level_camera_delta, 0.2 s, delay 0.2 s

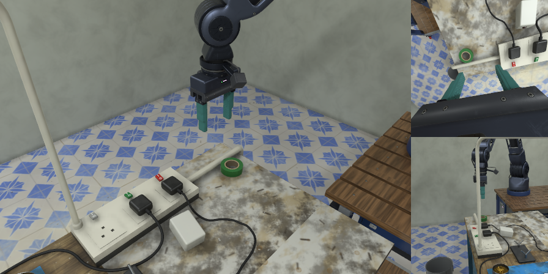R 22 398 646, 1 100 0, -73 0 -68, 70. Camera 1403, 0 57 82, 100 0 0

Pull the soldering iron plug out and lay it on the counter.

R415551439500500500500
